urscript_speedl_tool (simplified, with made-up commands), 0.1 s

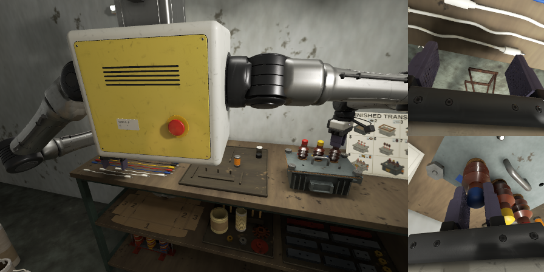R 546 377 782, 0 100 -1, -81 0 -58, 22. L -462 513 886, 0 100 0, 98 0 -22, 94. Base. Camera 573, -1 38 92, 100 4 0

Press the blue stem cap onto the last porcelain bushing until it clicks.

right: speedl(in_tool([0.001, 0.000, -0.005, 0.00, 0.00, 0.00]), a=5)
right: rq_move(167)
left: speedl(in_tool([0.000, 0.000, 0.000, 0.00, 0.00, 0.00]), a=5)
left: rq_move(0)
set_base([0.000, 0.000, 0.00])
